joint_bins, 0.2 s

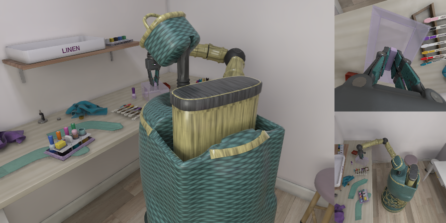R joints 114 45 85 102 109 99 -116, 715 -185 140, 0 -1 -100, 12 99 0, 16. Torso joints 378. Base. Camera -613 392 597, 81 -40 -42, -46 -89 -4

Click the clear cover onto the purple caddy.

132 118 131 133 135 127 157 17 128 128 128 128
